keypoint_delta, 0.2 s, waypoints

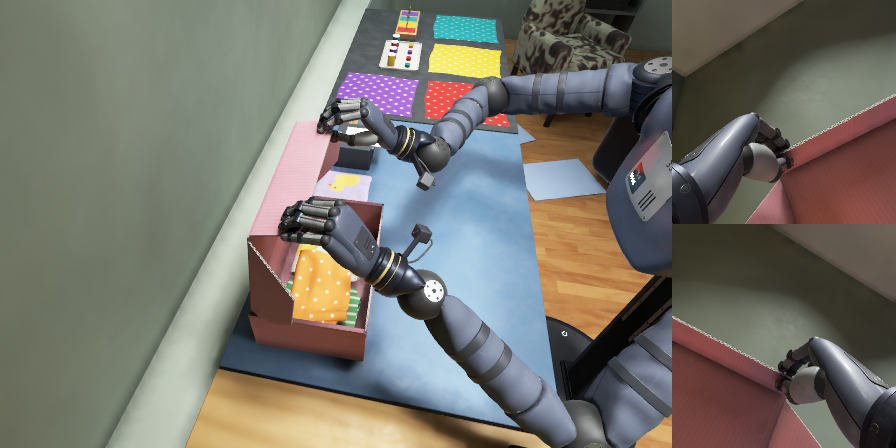R -23 454 653, -98 19 -2, -19 -98 4, 0, tips 15 42 123, 23 54 124, 6 54 124, -13 55 121, -28 55 109. L -66 452 433, -91 17 39, 17 98 -3, 0, tips 15 -39 124, 21 -51 124, 4 -51 125, -12 -51 121, -28 -49 110. Base. Camera 1588, 0 73 68, 100 1 0

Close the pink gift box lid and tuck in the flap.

R498531499494478498498478498t506530484i497486494m500488494r501493497l500500500 L498532501494480499498480497t504467483i499512494m501515491r501508495l500500500 B500500500
